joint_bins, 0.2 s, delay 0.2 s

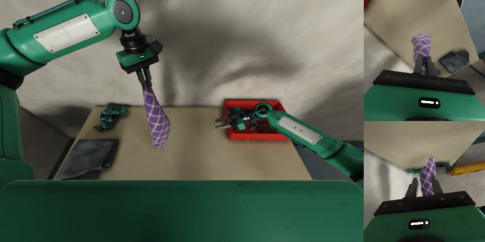R joints 31 61 -48 111 -72 53 118, 494 -193 273, 5 81 -58, -100 7 1, 35. L joints 98 38 -78 111 105 -102 -63, 500 128 525, -5 -3 -100, -66 75 1, 10. Torso joints 836. Base. Head 0 54. Camera 128 -1 816, 58 0 -82, 0 -100 0

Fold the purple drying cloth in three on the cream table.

128 128 128 128 128 128 128 82 136 129 118 128 133 133 100 13 128 128 128 128 128 128
